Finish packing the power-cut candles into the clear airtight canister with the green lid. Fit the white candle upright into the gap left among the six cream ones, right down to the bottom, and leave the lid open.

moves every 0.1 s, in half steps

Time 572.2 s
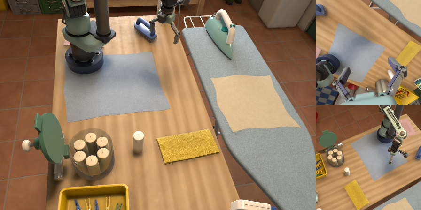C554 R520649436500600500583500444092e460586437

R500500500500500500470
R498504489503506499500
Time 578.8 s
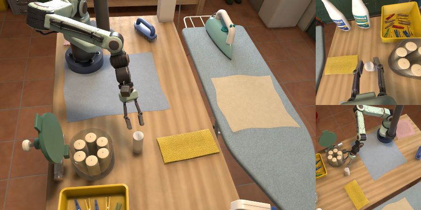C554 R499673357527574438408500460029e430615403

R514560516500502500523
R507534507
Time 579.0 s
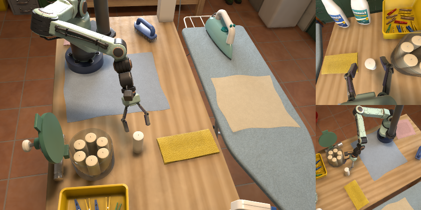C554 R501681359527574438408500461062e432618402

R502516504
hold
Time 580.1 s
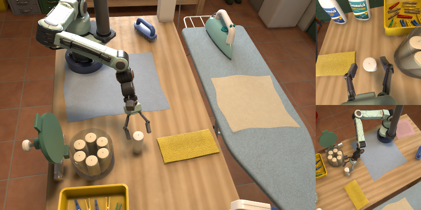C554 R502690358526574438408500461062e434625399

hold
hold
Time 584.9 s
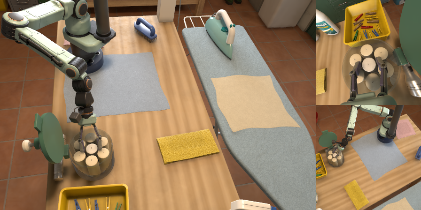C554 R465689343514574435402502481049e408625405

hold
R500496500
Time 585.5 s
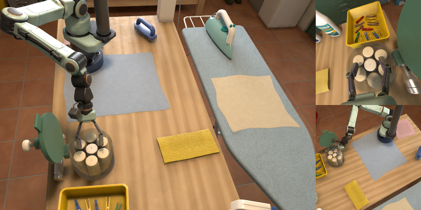C554 R465682343514574434402502481062e408621406

R511414550500500500530e499440528
R513426561e500444529
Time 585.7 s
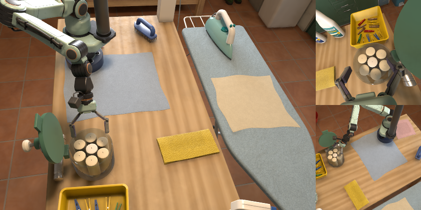C554 R466674347514574434402502481090e407615409

R514446556
R511464543
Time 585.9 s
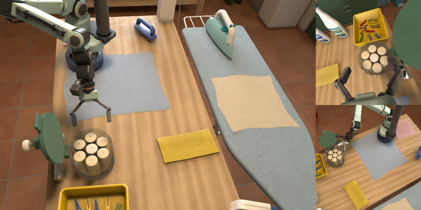C554 R467669353514574434402502481090e407611411

R505482522
hold
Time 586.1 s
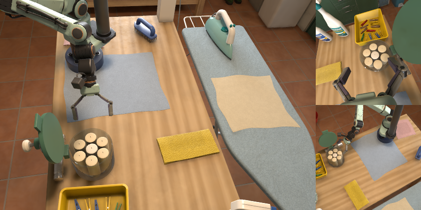C554 R468666356514574434402502481092e408608413

hold
hold
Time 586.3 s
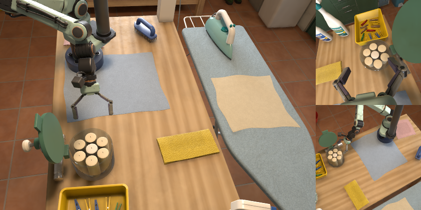C554 R468666356514574434402502481092e408608413

hold
hold
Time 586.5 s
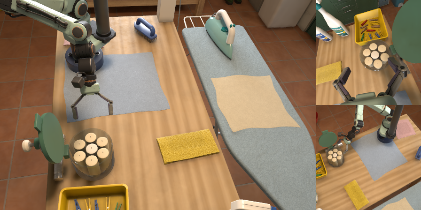C554 R468666356514574434402502481092e408608413

hold
hold
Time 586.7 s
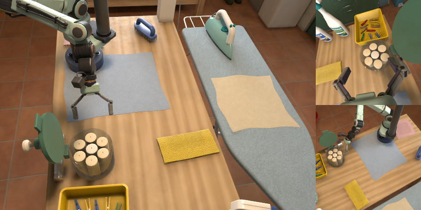C554 R468666356514574434402502481092e408608413

hold
hold
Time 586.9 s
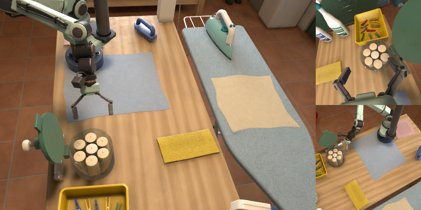C554 R468666356514574434402502481092e408608413

done
